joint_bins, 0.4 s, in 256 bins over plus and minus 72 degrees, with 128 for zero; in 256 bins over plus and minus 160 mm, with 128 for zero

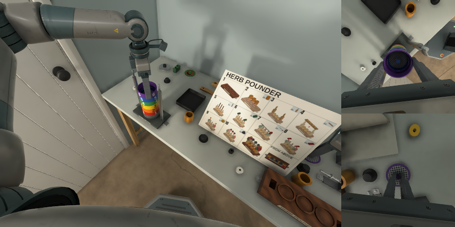R joints 85 84 -107 102 -95 68 -23, 456 -594 18, 1 1 -100, 67 -74 0, 14. L joints 103 38 -103 106 -82 82 -2, 587 184 192, 0 0 -100, -93 -37 0, 88. Torso joints 704. Base. Head 8 52. Camera 129 9 622, 61 9 -79, 14 -99 0

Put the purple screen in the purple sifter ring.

128 128 128 128 128 128 128 18 128 128 128 128 128 128 128 205 128 128 128 128 128 128
